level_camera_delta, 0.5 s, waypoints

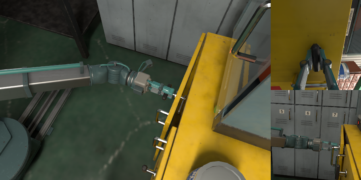R 105 663 330, 91 -1 -42, 0 -100 0, 15. Camera 1428, -3 89 46, 100 3 0

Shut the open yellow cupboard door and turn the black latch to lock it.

R517501492500493500485
